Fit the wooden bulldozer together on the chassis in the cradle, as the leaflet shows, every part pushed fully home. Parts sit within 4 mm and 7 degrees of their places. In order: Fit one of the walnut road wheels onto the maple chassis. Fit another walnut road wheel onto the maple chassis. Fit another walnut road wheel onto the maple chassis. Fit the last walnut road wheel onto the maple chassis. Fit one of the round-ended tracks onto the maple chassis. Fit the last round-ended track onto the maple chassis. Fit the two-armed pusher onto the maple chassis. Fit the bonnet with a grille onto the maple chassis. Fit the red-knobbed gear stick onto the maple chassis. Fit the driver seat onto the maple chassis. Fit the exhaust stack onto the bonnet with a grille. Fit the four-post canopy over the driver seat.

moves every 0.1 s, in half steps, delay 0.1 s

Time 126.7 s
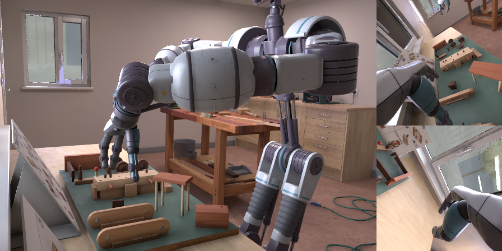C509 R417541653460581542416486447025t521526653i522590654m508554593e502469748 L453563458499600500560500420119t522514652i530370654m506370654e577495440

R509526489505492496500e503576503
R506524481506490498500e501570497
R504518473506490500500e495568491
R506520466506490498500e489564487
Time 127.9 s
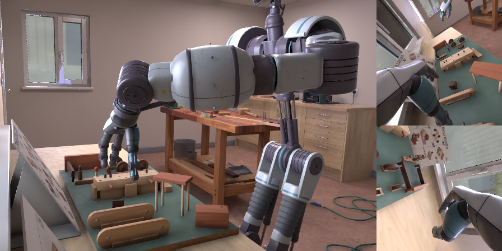C509 R420550634451576542431495428025t521526653i522590654m508554593e496505740 L453562458499600500560500420119t521514652i530370654m506370654e577495440

R505500458504488501500e480528473
R506498460505490503500e481524475
R504498463505490503500e482520477
R503496465503490501500e485518480
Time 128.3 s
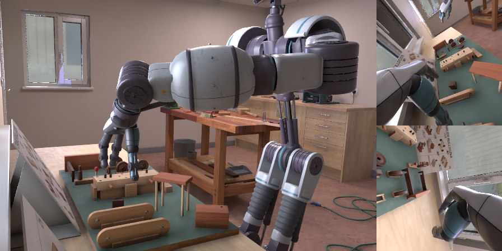C509 R421550625447574541437498422025t521526653i522590654m508554593e492511734 L453562458499600500560500420119t521514652i530370654m506370654e577495440

R505498471503492501500e487516481
R504498475503492501500e488512483
R503496478503494501500e489508487
R503498482503496501500
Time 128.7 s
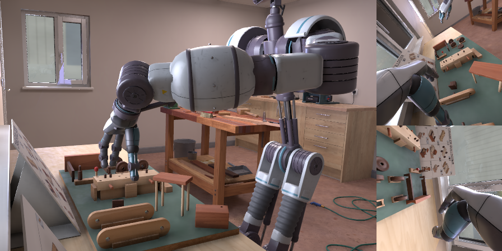C509 R421549618443572539442499418025t521526653i522590654m508554593e488515730 L453562458499600500560500420119t521514652i530370654m506370654e577495440

R500496487501496502500
R502500493
R501500497
hold
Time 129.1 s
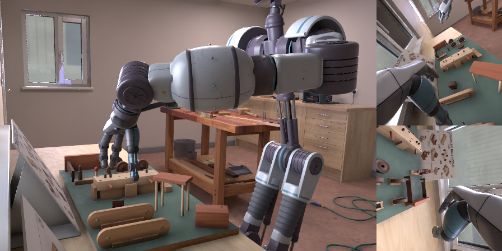C509 R422549615441572538445499417025t521526653i522590654m508554593e487516728 L453563458499600500560500420119t521514652i530370654m506370654e577495440

hold
L500500500
hold
R507508489t500496500i499504500
R520524470t500492500i499507500
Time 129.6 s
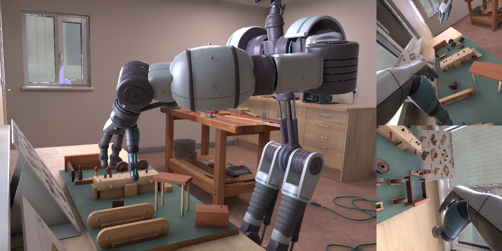C509 R422549615441571538445499417025t521526653i522590654m508554593e487516728 L453562458499600500560500420119t521514652i530370654m506370654e577495440

R532542451t500489500i499510500
R542556437i500508500
R547566432
R548568429e496578430
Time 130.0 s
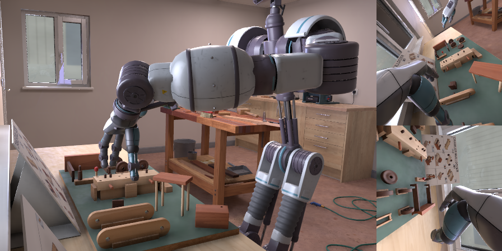C509 R429559604441572538445499417041t521516653i521600654m508554593e486528720 L453562458499600500560500420119t521514652i530370654m506370654e577495440

R548568429e497574429
R548568429503500501500e506574429
R549570431e512572429
R549568431e515566432
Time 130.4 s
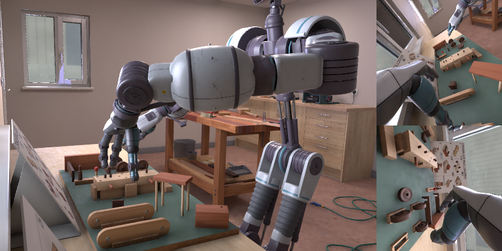C509 R441576587441571539444500417042t521515653i522601654m508554593e486548701 L453562458499600500560500420119t521514652i530370654m506370654e577495440

R549572431e520564432
R546570434e523560435
R539560445e520546447
R527546461
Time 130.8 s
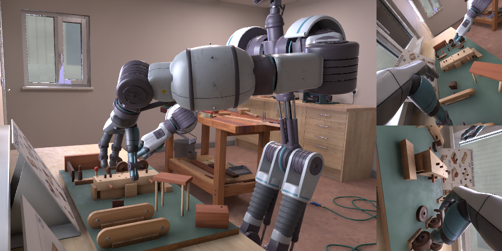C509 R450591573442571539444500417042t521515653i522601654m508554593e491561687 L453563458499600500560500420119t522514652i530370654m506370654e577495440

R513526477
R506512492
hold
hold
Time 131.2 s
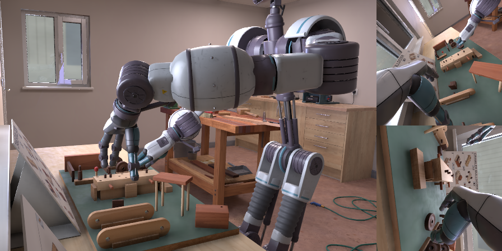C509 R452594570441571539445500417042t521515653i522601654m508554593e492563684 L453562458499600500560500420119t522514652i530370654m506370654e577495440

hold
R493514504
R487528511499502503500
R485532511
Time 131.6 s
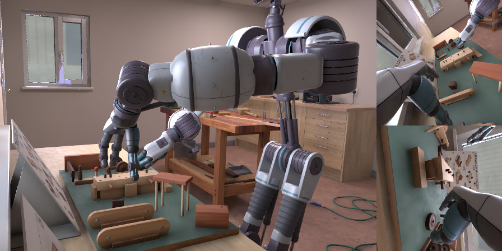C509 R451596570441571539444500417042t521515653i522601654m508554593e492563685 L453562458499600500560501420119t521514652i530370654m506370654e577495440

R488528508
R489520506
R493516504
R497510503
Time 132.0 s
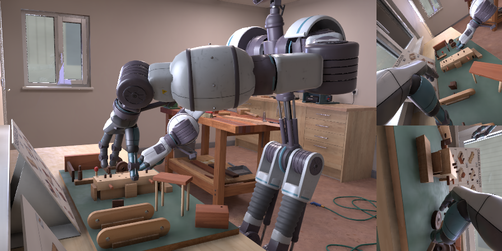C509 R449601572441570539444499417042t521515653i522601654m508554593e494563687 L453562458499600500560500420119t521514652i530370654m506370654e577495440

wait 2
Rt502503500i500498500
Rt502506500i500495500
R500504500i500491500
Ri501490500
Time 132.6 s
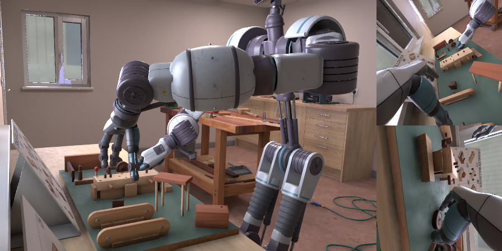C509 R448602572441570539444499417041t519516653i521600654m508554593e494564687 L453562458499600500560500420119t522514652i530370654m506370654e577495440

Rt502505500i500495500
Ri501495500
hold
Rt502504500
Rt502506500i501493499m500500499
Rt503521497i503479496m500500497
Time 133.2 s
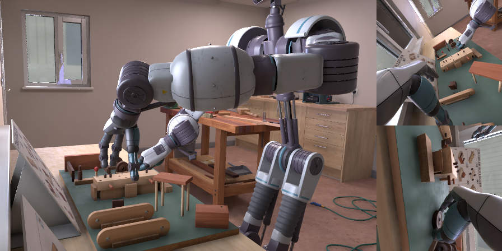C509 R448602572440570539444498417032t519521653i521593655m508554593e494564687 L453562458499600500560500420119t521514652i530370654m506370654e577495440

Rt505534492i506465490m500499496
Rt505538489i506462488m500500496
Rt505539488i506461487m500500496
Rt505538489m500500496
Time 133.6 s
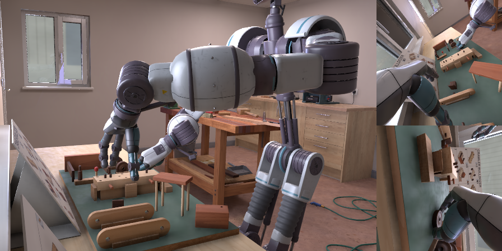C509 R448602572440570539444498417028t519524653i522591654m509554588e494564687 L453562458499600500560500420119t521514652i530370654m506370654e577495440

Rt505536490i506462489m500500496
Rt505533491i506466490m500500496
Rt504528494i504470493m500500496
Rt504523495i504475494m500500496
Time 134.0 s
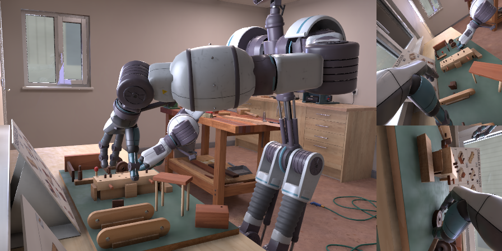C509 R448602572440570539444498417028t519524653i522591654m509554583e494564687 L453562458499600500560500420119t521514652i530370654m506370654e577495440

Rt503520497i503478496m500500496
Rt503517497i503481496m500501497
R501502502t503516498i502482497
R501486502t503518497i502481497m500502499
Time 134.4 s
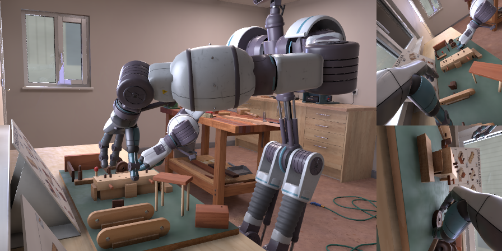C509 R448602572440570539444498417029t519523653i522591655m509555579e494564687 L453562458499600500560500420119t521514652i530370654m506370654e577495440

R500466500499502496500t503521496i503478495e485488499
R497446497492504488500
R496440493485508475500t502520496i503480496
R496450489475514464500i503481496
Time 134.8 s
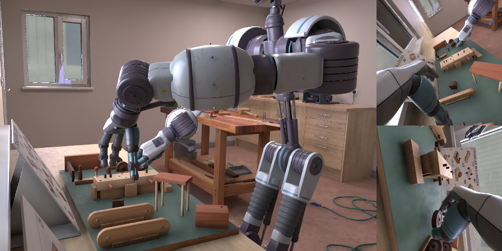C509 R448594572446575537442499418030t520523653i522590655m509556579e492561687 L453562458499600500560501420119t521514652i530370654m506370654e577495440

R494462483466518454500
R494474481461520452500
R494480481459520453500t502522495i503479495e509506508
R494488483458520455500
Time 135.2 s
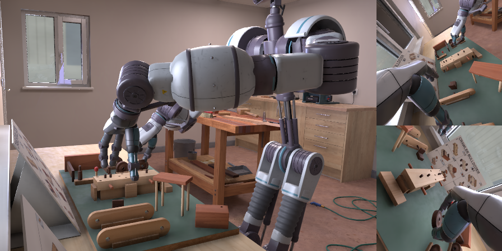C509 R449587567478595520432500427030t520523653i522591655m509556579e491562686 L453562458499600500560501420119t521514652i530370654m506370654e577495440

R492494484456520456500t502523495i503478495
R494500483454520456500t502525495i503476494
R496502480451520460500t502527495i503474494
R497508480450520464500
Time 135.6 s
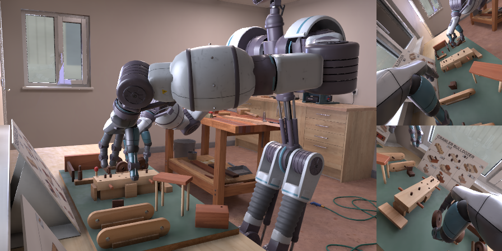C509 R449586562511599488422502438030t520523653i522590655m509556579e497565689 L453562458499600500560501420119t521514652i530370654m506370654e577495440

R498512482450520464500
R500520481449520466500t503525495i504476494
R500528481450520470500t502522496i503478495
R502534487463516478500t502520496i503480496
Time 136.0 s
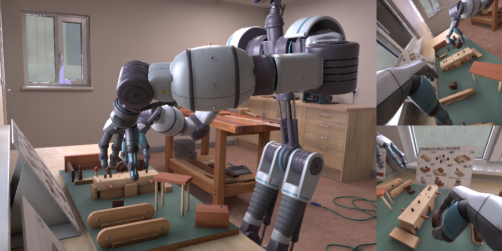C509 R450588556531581451414502449030t520523653i522591655m509556579e510572692 L453562458499600500560501420119t521514652i530370654m506370654e577495440

R501532491479510488500t502519496
R503522495491504497500i503481496
Rt502519497
Rt502521496i503480495
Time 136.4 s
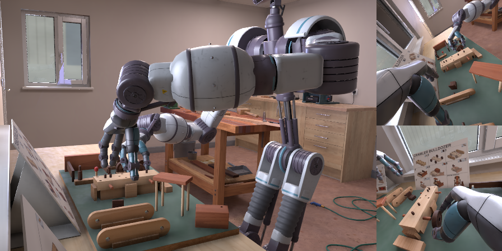C509 R450592554534571438411502454030t520523653i522591655m509556579e519577692 L453562458499600500560500420119t521514652i530370654m506370654e577495440

Rt503523496i503477495
Rt503524495
Rt503527494i503475494
hold
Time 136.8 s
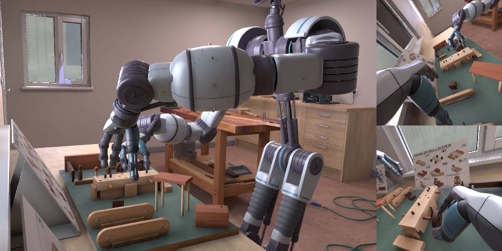C509 R450592554534571438411502454030t520523653i522591655m509556579e520577692 L453562458499600500560500420119t522514652i530370654m506370654e577495440

Rt503526495
R499500498
R503500495
R504500492t502524495i503476494
R505502490500502500500
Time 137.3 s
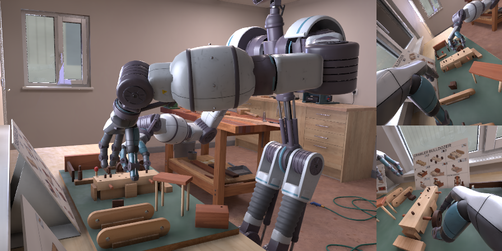C509 R450592553534571438411502454030t520523653i522591655m509556579e519577692 L453562458499600500560500420119t521514652i530370654m506370654e577495440

R505502490t502523495i503477495
R506500492
R506500492
R506500492
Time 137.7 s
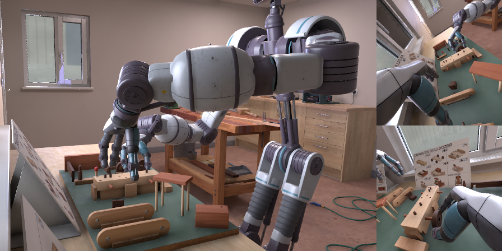C509 R451593551533571438411502455030t520523653i522591655m509556579e520578690 L453562458499600500560500420119t522514652i530370654m506370654e577495440

R504500492
R504498492
R503500491
R505500490
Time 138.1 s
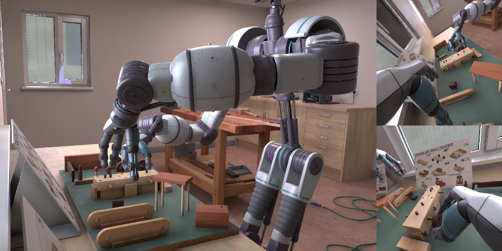C509 R452593549533571438411502455030t520523653i522591655m509556579e521579688 L453562458499600500560500420119t522514652i530370654m506370654e577495440

R505500490
R503500491
R503500491
R505500490
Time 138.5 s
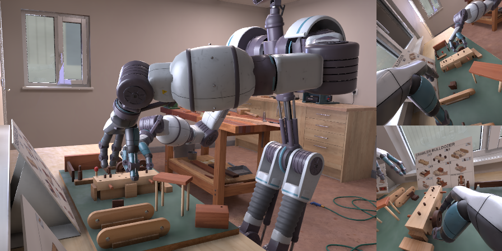C509 R453593547533571438411502455030t520523653i522590655m509556579e521580687 L453562458499600500560500420119t522514652i530370654m506370654e577495440

R505500490
R505500490
R505500490
R505500490
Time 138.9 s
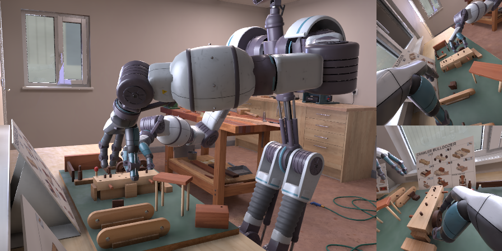C509 R454593545533571438411502455030t520523653i522590655m509556579e521581685 L453562458499600500560500420119t522514652i530370654m506370654e577495440

R505500490
hold
hold
hold
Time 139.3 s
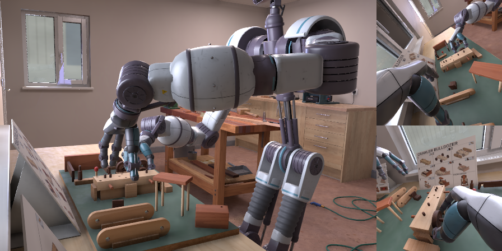C509 R455593544533571438411502455030t520523653i522590655m509556579e521581684 L453562458499600500560500420119t521514652i530370654m506370654e577495440

Rt501512498i502489498
R500498500t499500500i500499500
Rt500499500i500501500
hold
Rt501500500i500501500
R498496501t501499500
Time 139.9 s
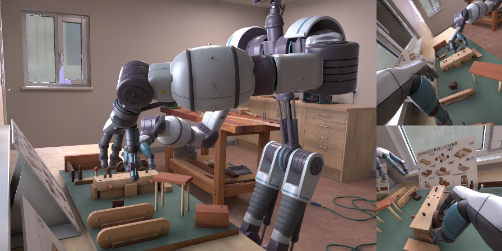C509 R455592544533571438411502455033t519521653i522592655m509556579e521581684 L453562458499600500560500420119t521514652i530370654m506370654e577495440

R497476505t501496500i500505500m500500501
R495450510t501492500i500509500m500499506
R493428523505500503500t501494500i500508500m500500507
R492420540511500507500t501497500i500504500m500500507
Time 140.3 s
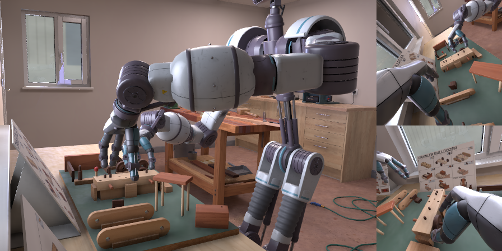C509 R454585545533571438411502455041t521515653i522599655m509555582e520580685 L453562458499600500560501420119t522514652i530370654m506370654e577495440

R492432564520500516500m500500507
R494454584532500525500t500501500m500499506
R497474594540500531500m500499505
R498488596543502534500m500499503
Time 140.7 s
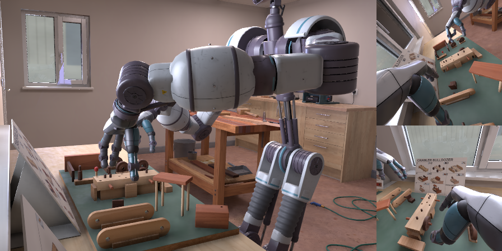C509 R453573561521585452411497455043t521514653i522601655m509555590e512573693 L453563458499600500560501420119t521514652i530370654m506370654e577495440

R500502595545502534500
R500514595544504532500
R497530585539504529500
R497546573533504523500
